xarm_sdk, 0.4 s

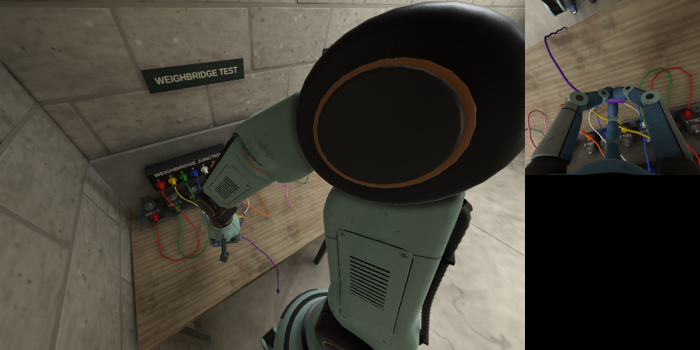R 334 124 1009, 10 1 -100, 78 62 9, 7, tips 0 -5 145, 7 4 142, -19 12 146. Base. Camera 40 167 1567, 62 -38 -69, -52 -85 0
arm.set_servo_cartesian([334.2, 124.4, 1009.1, 175.1, 3.0, 128.4])
arm.set_gripper_position(44)
arm.move_thumb(0.0, -4.9, 145.3)
arm.move_index(6.7, 4.3, 142.4)
arm.move_middle(-19.1, 11.5, 145.9)
base.move(0.0, 0.0, 0.0)

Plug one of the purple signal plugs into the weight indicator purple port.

arm.set_servo_cartesian([320.2, 197.9, 954.9, 178.1, 0.9, 141.3])
arm.set_gripper_position(0)
arm.move_thumb(0.0, 5.3, 139.9)
arm.move_index(-0.4, -0.1, 138.1)
arm.move_middle(-4.9, -0.1, 137.9)
base.move(0.0, -0.1, 0.0)
